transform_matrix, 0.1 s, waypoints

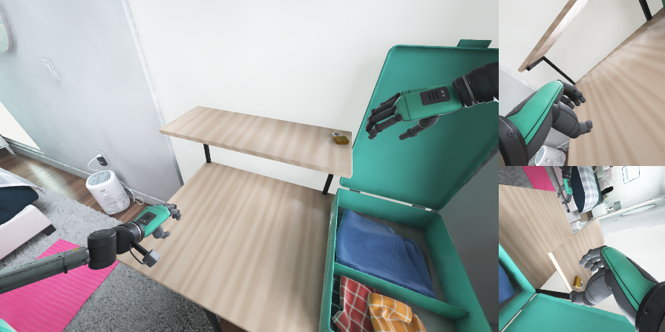R 550 -291 439, 47 2 -88, 2 100 4, 59, tips 15 10 124, 21 84 125, 4 84 125, -13 84 122, -28 87 109. L 431 302 135, 37 -2 -93, -90 26 -36, 40, tips 15 -19 124, 21 -74 125, 4 -75 125, -13 -74 122, -28 -77 109. Base. Head 6 37. Camera 97 9 675, 77 8 -63, 11 -99 0
right matrix: -0.885 0.017 0.466 0.550 0.031 0.999 0.024 -0.291 -0.465 0.036 -0.884 0.439; gripper: 0.059; thumb: 0.015 0.010 0.124; index: 0.021 0.084 0.125; middle: 0.004 0.084 0.125; ring: -0.013 0.084 0.122; little: -0.028 0.087 0.109
left matrix: -0.250 -0.896 0.366 0.431 -0.965 0.261 -0.022 0.302 -0.075 -0.359 -0.930 0.135; gripper: 0.040; thumb: 0.015 -0.019 0.124; index: 0.021 -0.074 0.125; middle: 0.004 -0.075 0.125; ring: -0.013 -0.074 0.122; little: -0.028 -0.077 0.109
base: 0.000 0.000 0.000
head: 0.107 0.653

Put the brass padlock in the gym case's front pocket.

right matrix: -0.876 -0.004 0.483 0.587 0.016 0.999 0.038 -0.271 -0.482 0.041 -0.875 0.431; gripper: 0.058; index: 0.021 0.085 0.125
left matrix: -0.251 -0.896 0.366 0.430 -0.965 0.261 -0.023 0.303 -0.075 -0.358 -0.931 0.135; gripper: 0.042; thumb: 0.015 -0.018 0.125; middle: 0.004 -0.074 0.125
head: 0.108 0.655
